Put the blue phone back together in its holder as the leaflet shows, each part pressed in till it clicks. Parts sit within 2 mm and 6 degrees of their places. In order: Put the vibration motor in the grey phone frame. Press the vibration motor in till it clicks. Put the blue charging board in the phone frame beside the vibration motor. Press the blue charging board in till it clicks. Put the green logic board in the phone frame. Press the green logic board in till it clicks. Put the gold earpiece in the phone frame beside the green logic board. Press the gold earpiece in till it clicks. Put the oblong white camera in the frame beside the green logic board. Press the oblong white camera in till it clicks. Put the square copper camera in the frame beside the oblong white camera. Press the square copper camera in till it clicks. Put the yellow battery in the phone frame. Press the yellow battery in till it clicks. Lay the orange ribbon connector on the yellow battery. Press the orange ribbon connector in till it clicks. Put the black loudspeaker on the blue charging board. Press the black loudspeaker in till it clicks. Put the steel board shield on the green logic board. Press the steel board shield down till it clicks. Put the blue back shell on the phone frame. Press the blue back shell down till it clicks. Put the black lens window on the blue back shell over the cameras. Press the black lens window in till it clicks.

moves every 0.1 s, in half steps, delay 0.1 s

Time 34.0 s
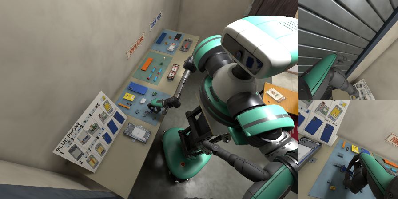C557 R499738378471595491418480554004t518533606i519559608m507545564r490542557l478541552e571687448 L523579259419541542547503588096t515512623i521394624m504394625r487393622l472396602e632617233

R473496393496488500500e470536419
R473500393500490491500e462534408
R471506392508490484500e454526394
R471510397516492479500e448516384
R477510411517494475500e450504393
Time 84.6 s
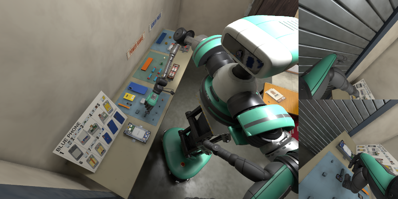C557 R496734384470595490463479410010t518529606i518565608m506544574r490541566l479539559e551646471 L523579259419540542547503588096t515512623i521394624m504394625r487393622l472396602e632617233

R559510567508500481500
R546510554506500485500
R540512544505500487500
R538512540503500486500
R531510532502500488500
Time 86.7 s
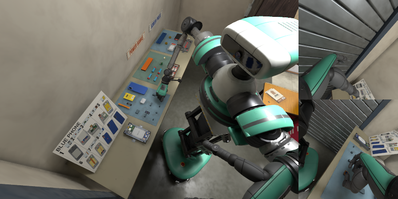C557 R521744411497600493460493409010t518530606i518565608m506544574r490541566l479539559e562632477 L523579259419541542547503588096t515512623i521394624m504394625r487393622l472396602e632617233

R500514500500500500500
hold
R500502500
hold
hold
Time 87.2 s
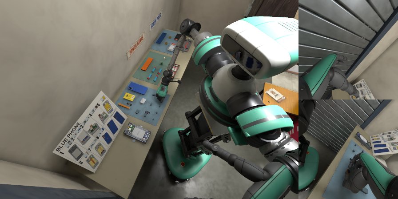C557 R521747411497600494460493408010t518530606i518565608m506544574r490541566l479539559e561634477 L523579259419541542547503588096t515512623i521394624m504394625r487393622l472396602e632617233

Rt500503500i500497500
Rt500505500i501495500
R501500498
Ri501495500
Ri500495500
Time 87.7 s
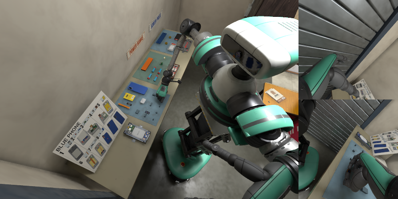C557 R521747411497600494460493409003t518534607i519561608m506544574r490541566l479539559e561634477 L523579259419541542547503588096t515512623i521394624m504394625r487393622l472396602e632617233

Rt500497499i500499499
Rt500500498i500498498m500500499r500500499l500500499
Rt500502498i500498498m500500497r500500497l500500497
Ri500496499
Rm500500497r500500497
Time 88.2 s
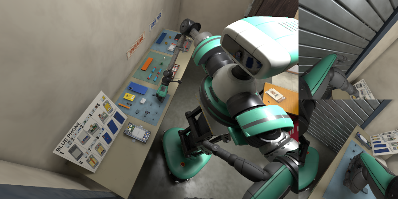C557 R521747411497600494460493409003t518533605i518559607m506544572r490541564l479539558e561634477 L523579259419541542547503588096t515512623i521394624m504394625r487393622l472396602e632617233

Rm500500497r500500497l501500498
Ri501496498m500500497l501501498
Rm500500497r500500497l500501498
hold
Rm500500497r500501497l500500498
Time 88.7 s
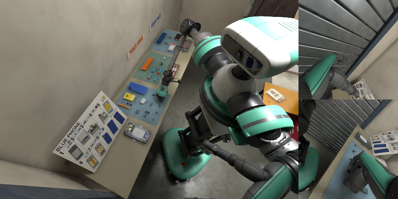C557 R521747411497600494460493409003t518533606i519558608m506544567r490541560l479540554e561634477 L523579259419541542547503588096t515512623i521394624m504394625r487393622l472396602e632617233

hold
hold
R500494500t500502499m500501499r500501499l500501499
R499486497
R492480489501500503500
R486480484502500505500
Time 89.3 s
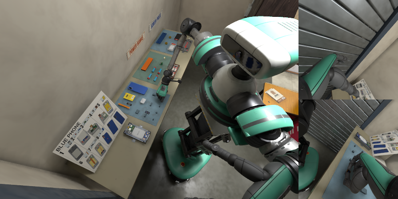C557 R521745410497600494460493409003t518533606i519558608m506545565r490542557l478541552e561633477 L523579259419541542547503588096t515512623i521394624m504394625r487393622l472396602e632617233

R482484482501500507500
R482488482501500507500
R483490480502500505500
R483490480502502505500e494508499 Le499502502
R483490477502502505500e498510499
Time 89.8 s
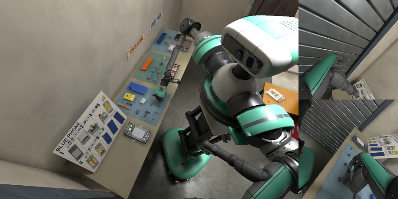C557 R516741406491599494461491408003t518533606i519558608m506545565r490542557l478541552e560633477 L523579259419541542547503588096t515512623i521394624m504394625r487393622l472396602e633616233

R485496476502500505500
R475484471503502508500e495512497 Le498500499
R469488464502502513500
R469500461502504513500 Le491514495
R454482453500504518500
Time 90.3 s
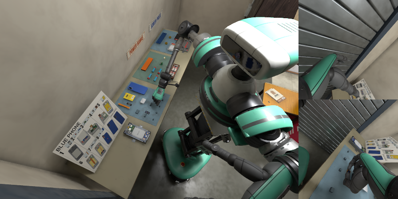C557 R511741399486599494462489408003t518533606i519558608m506545565r490542557l478541552e558637476 L523580259419541542547503588096t515512623i521394624m504394625r487393622l472396602e631618233

R439480436496504520500
R435498430492502519500
R430494427492500516500
R430494427493500514500
R428496426492500511500
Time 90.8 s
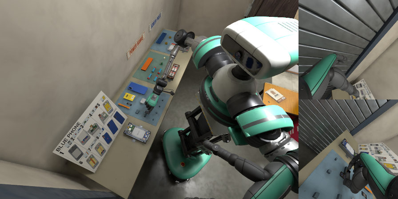C557 R494737381470595489463478410003t518533606i519558608m506545565r490542557l478541552e552649471 L523579259419541542547503588096t515512623i521394624m504394625r487393622l472396602e631617233

R430498427492500507500
R431498425495498502500
R431500425496498495500
R427502423498500490500
R432506428501500485500
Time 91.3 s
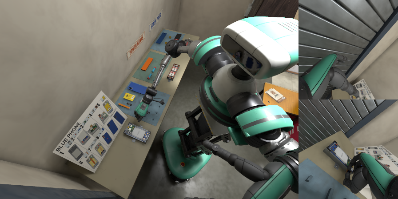C557 R475737361469594484464473411003t518533606i519558608m506545565r490542557l478541552e537660458 L523579259419541542547503588096t515512623i521394624m504394625r487393622l472396602e631617233

R441506440505500482500
R451506452506500480500e419448417
R459506458508500480500e427434412
R465502468507500483500e442440417
R469502477507500488500e470474441
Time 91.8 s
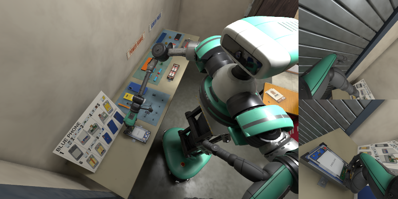C557 R461739347485598489461484409003t518533606i519558608m506545565r490542557l478541552e514649435 L523579259419541542547503588096t515512623i521394624m504394625r487393622l472396602e632617233

R474504482506502489500e490512463
R481506481504500488500e498526470
R486508484504500488500e501526473
R489504487503500490500
R495504493503500495500
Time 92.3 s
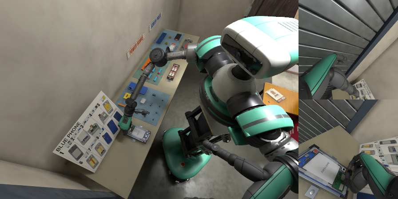C557 R456741342496600493459492409003t518533606i519558608m506545565r490542557l478541552e510650424 L523579259419541542547503588096t515512623i521394624m504394625r487393622l472396602e632617233

hold
hold
hold
hold
R495504502
R493508501499502502500
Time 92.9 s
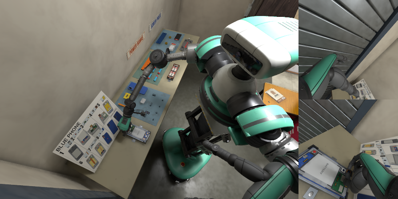C557 R456741341497600494459493409003t518533606i519558608m506545565r490542557l478541552e510651422 L523579259419541542547503588096t515512623i521394624m504394625r487393622l472396602e632617233

R496510500
R500510500
hold
hold
hold
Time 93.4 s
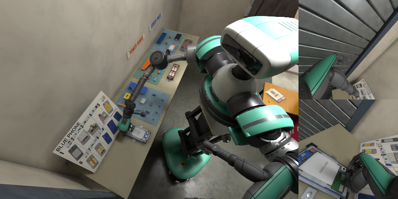C557 R455743341497600493459493409003t518533606i519558608m506545565r490542557l478541552e511653421 L523579259419541542547503588096t515512623i521394624m504394625r487393622l472396602e632617233

hold
hold
Rt500501499i500498499
Rt501500500i500499500
Rt500499500i500501500
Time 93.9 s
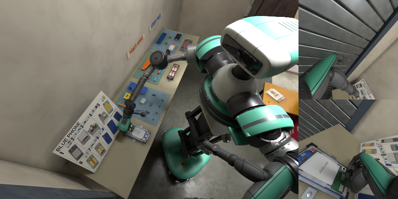C557 R455743341497600493459493409003t518533606i518558608m506545565r490542557l478541552e511653421 L523579259419541542547503588096t515512623i521394624m504394625r487393622l472396602e632617233

Rt500498500i500502500
Rt500497501i500503500
Rt500496500i500505500m500500501r500500501l500500501
Rt499491500i499510500m500499505r500499504l500499504
Rt498485501i498514500m500500506l500499503
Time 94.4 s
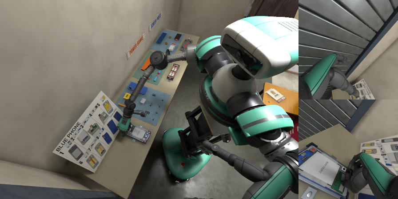C557 R455743341497600494459493409009t518530606i518563608m506545565r490542558l478541553e511653421 L523579259419541542547503588096t515512623i521394624m504394625r487393622l472396602e632617233

Rt496485505i497517504m500500506l500500503
Rt496481511i497515509m500499505r500500502l500500503
Rt497482510r500500502l500500502
Rt496482508l500500502
Rt496481505m500500501r500500502
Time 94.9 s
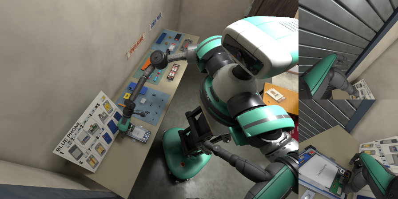C557 R454741340496600493458492409032t515516613i515584616m506543573r490541562l478540557e510652421 L523579259419540542547503588096t515512623i521394624m504394625r487393622l472396602e632617233

Rt497481503
Rt497481501r500500502l501499501
R503520515t496481500r500499502l501499501
R504516514t497481500
R505508512t498483499
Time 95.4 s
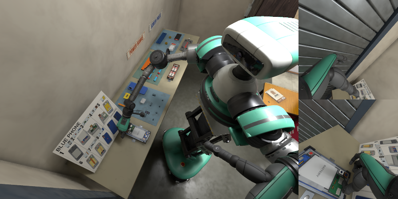C557 R454740340496600494458493409037t514511616i515584617m506543574r490540565l479539559e510651421 L523579259419540542547503588096t515512623i521394624m504394625r487393622l472396602e632617233

R505498512
R503488511
R503482508t500500499
R506486514501500498500t502511500
R509494518506500497500t502512500
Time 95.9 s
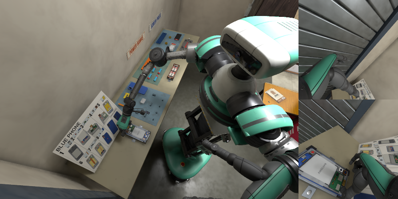C557 R455738343497600494459493409051t513497615i515584617m506543574r490540566l479539559e510649424 L523579260419541542547503588096t515512623i521394624m504394625r487393622l472396602e632617233

R507498517510500494500t502509500
R504498514513498493500t501504500
R506500514515498492500
R506500514513498493500e492482489
R504500514509500496500
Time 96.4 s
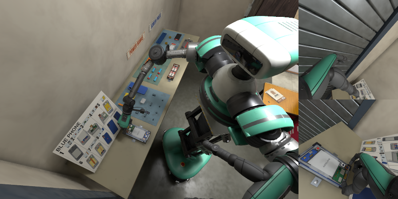C557 R457738347502600504459505409040t515509616i515584617m506543574r490540566l479539559e509645424 L523579259419541542547503588096t515512623i521394624m504394625r487393622l472396602e632617233

R504504514505500498500
R504508509
R503512506
R502514505
R502520505
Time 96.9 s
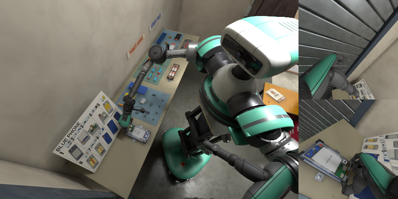C557 R458739350504600507459508409040t515509616i515584616m506543574r490540566l479539559e509644424 L523579259419541542547503588096t515512623i521394624m504394625r487393622l472396602e632617233

R502528505
R505536507
R506540510i500502502
R507542513
Ri500504504
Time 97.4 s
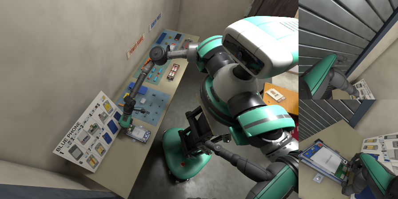C557 R457741349502600504459504409038t515509616i515581613m506543574r490540566l479539559e509646424 L524579259419540542547503588096t515512623i521394624m504394625r487393622l472396602e632617233

Ri500505505
Ri500506506
hold
Ri500507507
Ri500508507
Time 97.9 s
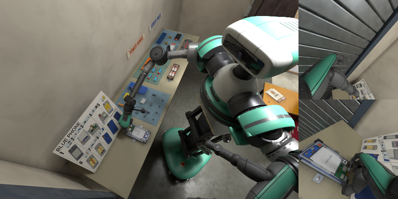C557 R457741349501600503459503409039t515509616i515582614m506543574r490540566l479539559e510647424 L524579259419540542547503588096t515512623i521394624m504394625r487393622l472396602e632617233

R509538514
R509532514i500509506
R508522511
R507508508i500508504
R505496507i500507502
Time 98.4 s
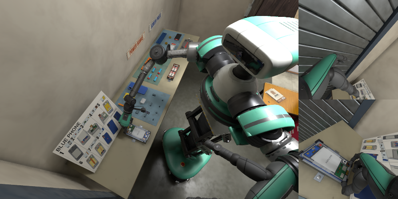C557 R458739350502600504459504409040t515509616i515584619m506543574r490540566l479539559e510646425 L524579259419540542547503588096t515512623i521394624m504394625r487393622l472396602e632617233

R503482504i500506500
R501474498i500503499e494472499
R501474498i500496498
R502484501i500494497
hold
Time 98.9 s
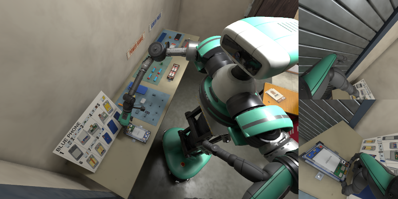C557 R458735350504600507460508409042t515509616i515588619m506543574r490540566l479539559e508641426 L523579259419541542547503588096t515512623i521394624m504394625r487393622l472396602e631617233

hold
hold
hold
Ri500501501m500500501
Rt501496504i501506505m499501512
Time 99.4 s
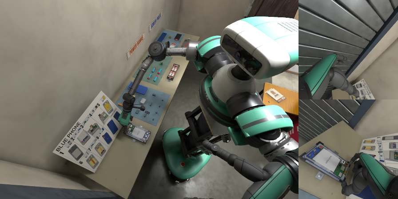C557 R458734351504600508459508409040t515509616i515585617m506543574r490540566l479539559e508640426 L523579259419541542547503588096t515512623i521394624m504394625r487393622l472396602e631617233

Rt503488507i504513508m498511532
Rt500483507i506516507m499540547
Rt498485504i506513503m501559538
Rt499490501i505507500m502548518
Rt500495499m502529502
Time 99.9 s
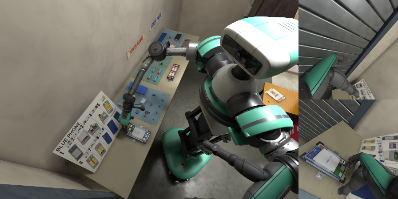C557 R458734351504600508459508409091t515491624i521604625m505588626r490540566l479539559e508640426 L523579259419541542547503588096t515512623i521394624m504394625r487393622l472396602e631617233

hold
Rm500505500
hold
hold
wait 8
R500494504498500504500t499511502i500495501m500495500
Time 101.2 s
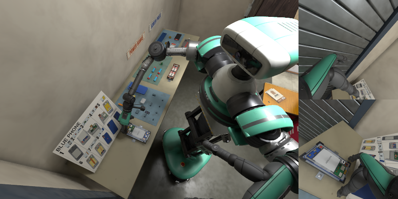C557 R458734351504600508459508409096t516488623i523605624m506606625r490540566l479539559e508640426 L523579259419541542547503588096t515512623i521394624m504394625r487393622l472396602e631617233

R501486512494500511500t499517502i500489501m500489500
R500478522491500518500t500517501i500488500m500488500
R502474535486500522500t500505500m500488500
R503472547483498527500t500503500i500494499m500495500e532488573
R502474556483498532500m500495500e546510585
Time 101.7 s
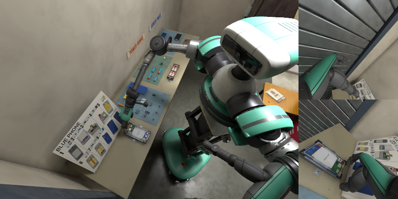C557 R458729356489599500459495409073t515504624i523592625m506592625r490540566l479539559e511636434 L523579259419541542547503588096t515512623i521394624m504394625r487393622l472396602e631617233

R501476564484498535500t500506500i500498500m500499500
R501482575487498534500t500510500i500498501m500498500r500500498l500500499
R496486593492500532500t500501500i500499500r499500500l500500501
R493492605499500527500t500497500m500498500
R491500604507500513500r500500501l500500501
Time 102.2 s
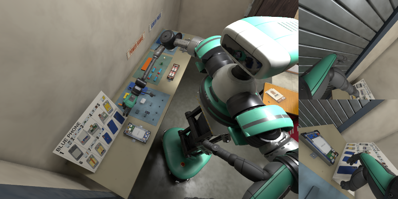C557 R457724376461591489465474410064t515510625i523588626m506589625r490540565l479539559e527642457 L523579259419541542547503588096t515512623i521394624m504394625r487393622l472396602e632617233

R488504595511500501500
R487508581509502491500e480426492
R489512564507502486500e469434477
R490512553507500483500e473452474
R488508553507500483500e482470484
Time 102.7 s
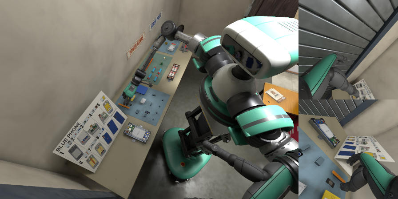C557 R454725398463593495465481408067t515506625i523588625m506588625r490540566l478539560e528628460 L523579259419541542547503588096t515512623i521394624m504394625r487393622l472396602e632617233

R492520559506500476500e485492485
R490526567506500467500e482508482
R489534564503500463500e476524476 Le502498501
R490540553500500466500e476536472
R490532536498500474500e480540474
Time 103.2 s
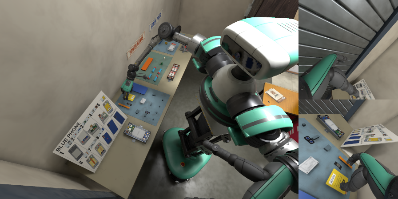C557 R452732414488599498462494408067t515506625i523588625m506588625r490540566l478539560e523628455 L523579259419541542547503588096t515512623i521394624m504394625r487393622l472396602e631618233

R498528521498500483500
R500516509499500493500
R501504503501500498500
hold
hold
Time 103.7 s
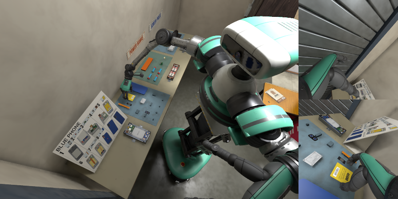C557 R452737418499600497462497408067t515506625i523588625m506588625r490540566l478539560e520634451 L523579259419541542547503588096t515512623i521394624m504394625r487393622l472396602e632617233

hold
R497508501
R497516501
R498520499e500522496
R498520499499500502500e503526499
R500518500e503522499
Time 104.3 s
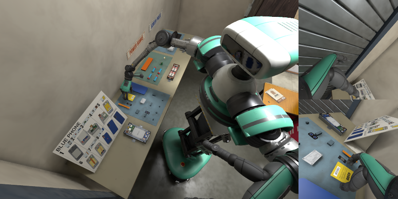C557 R452740418499600497462497408067t515506625i523588625m506588625r490540566l478539560e520637450 L523579259419541542547503588096t515512623i521394624m504394625r487393622l472396602e632617233

R500514500e501518498
hold
R500502500
hold
hold
Rt500505500i501495500m500495500
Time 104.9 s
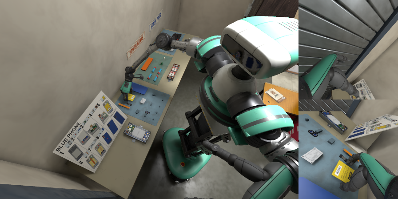C557 R452743418498600497462496408067t515506625i523588625m506588625r490540566l478539560e520640449 L523579259419541542547503588096t515512623i521394624m504394625r487393622l472396602e632617233

hold
Ri500495500m500495500
Rt500504500i500495500m500495500
Rt500504500i500495500m500495500
Rt500504500i500495500m500495500
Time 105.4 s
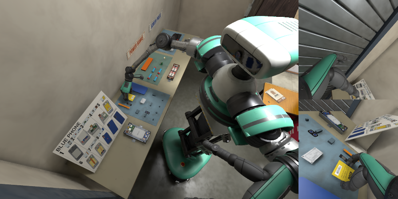C557 R452743418498600497462496408055t515511625i524581625m506581625r490540566l478539560e520640450 L523579259419541542547503588096t515512623i521394624m504394625r487393622l472396602e632617233

Rt500500499i500499500m500499500
Rt500506500i499498500m500498500r500500499l500500499
Rt501508500r500500498l500500497
Rt501509500i500496500m500496499r500500497
Rr500500497
Rt500507499l501501498
Rt500508499i500496499m500496499r500501498
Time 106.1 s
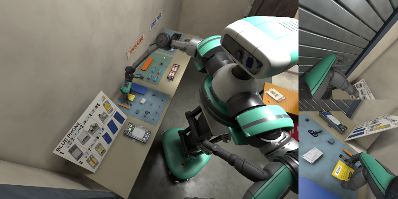C557 R452742418498600497462496408051t515513625i524578625m506579625r490540563l478539557e520640450 L523579259419541542547503588096t515512623i521394624m504394625r487393622l472396602e632617233

hold
Ri499496500m500496500l500500499
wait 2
Rt500508500i500497500m500496500
Rt501509499m500495499r500501499
Rt501510499i500497499r499501498l500500499
Rt501511498i500496499m500494498l500501498
Rt501511498r500501498
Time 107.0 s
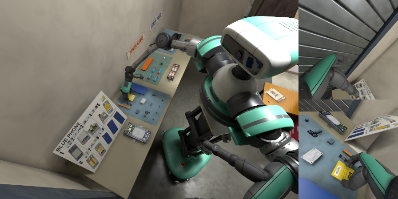C557 R451742418498600497462496408042t515518624i523574625m506576625r490542560l478540555e520640450 L523579259419541542547503588096t515512623i521394624m504394625r487393622l472396602e632617233

hold
Rt501512498i499495499m499493498r500501498l500500498
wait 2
R500496500r500500498l500501499e505504507
R501490498e510498512
R504484493500500504500
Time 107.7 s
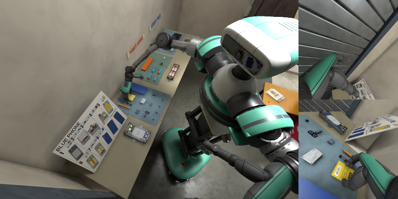C557 R451742418498600497462497408042t515518624i523574625m506576625r490543557l478541551e521640450 L523579259419541542547503588096t515512623i521394624m504394625r487393622l472396602e632617233

R507480483501500512500
R515478467500500521500
R521476448500500530500
R526476430498502535500
R530478417495502536500
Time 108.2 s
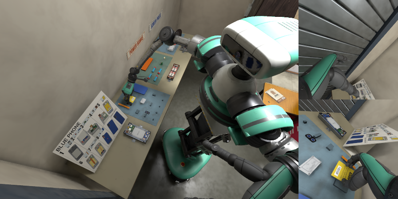C557 R454736409481598498463491408042t515518624i523574625m506576625r490543556l478542551e526636457 L523579259419541542547503588096t515512623i521394624m504394625r487393622l472396602e632617233

R532482404492500532500
R533486398491500527500
R531490399488500519500
R531492399486498509500
R530494396488498498500
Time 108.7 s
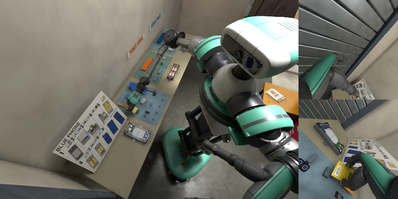C557 R462732383458590491466475409042t515518624i523574625m506576625r490543556l478542551e533644462 L523579259419541542547503588096t515512623i521394624m504394625r487393622l472396602e632617233

R529496393489498490500
R527500392494498481500
R528504395499498472500
R523506401506500467500
R520508411511500465500
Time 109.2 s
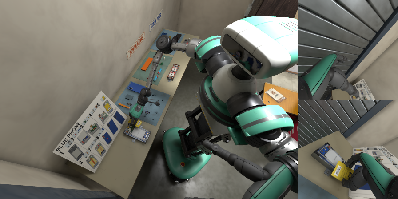C557 R470733355474595485463475410042t515518624i523574625m506576625r490543556l478542551e521645449 L523579259419541542547503588096t515512623i521394624m504394625r487393622l472396602e632617233

R516510427514500469500
R511510445514500473500
R507508465512500481500
R503504481508500489500
hold
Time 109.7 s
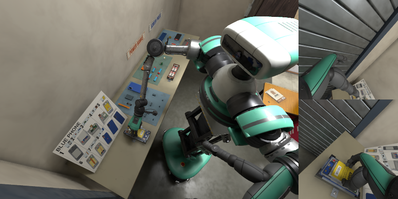C557 R474736339497600496460495409042t515518624i523574625m506576625r490543556l478542551e506629420 L523579259419541542547503588096t515512623i521394624m504394625r487393622l472396602e632617233

R501500498
hold
hold
hold
R504504500502502501500
